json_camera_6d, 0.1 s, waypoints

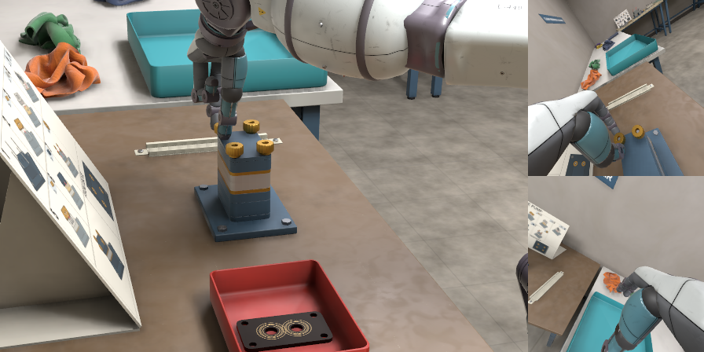R 56 -595 1699, -1 91 40, -99 4 -12, 119, tips 21 -14 152, 30 130 154, 6 130 155. L -67 -81 1303, -2 92 39, 40 37 -84, 7, tips 22 -37 153, 24 -75 155, 9 -54 83. Camera 585, 1 -92 -40
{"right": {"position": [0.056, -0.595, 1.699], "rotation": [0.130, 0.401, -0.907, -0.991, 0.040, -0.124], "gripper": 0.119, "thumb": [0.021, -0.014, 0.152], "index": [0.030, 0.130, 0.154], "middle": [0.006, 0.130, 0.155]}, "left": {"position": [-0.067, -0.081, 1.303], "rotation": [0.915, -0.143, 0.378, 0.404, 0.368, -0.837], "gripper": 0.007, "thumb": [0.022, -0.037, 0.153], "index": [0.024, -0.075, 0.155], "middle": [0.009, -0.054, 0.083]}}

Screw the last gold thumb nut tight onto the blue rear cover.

{"right": {"position": [0.056, -0.595, 1.699], "rotation": [0.131, 0.401, -0.907, -0.991, 0.044, -0.123], "gripper": 0.119, "thumb": [0.021, -0.014, 0.152], "index": [0.030, 0.130, 0.154], "middle": [0.006, 0.130, 0.155]}, "left": {"position": [-0.065, -0.082, 1.305], "rotation": [0.989, 0.070, -0.128, -0.146, 0.393, -0.908], "gripper": 0.000, "thumb": [0.023, -0.051, 0.149], "index": [0.027, -0.059, 0.150], "middle": [0.009, -0.053, 0.081]}}
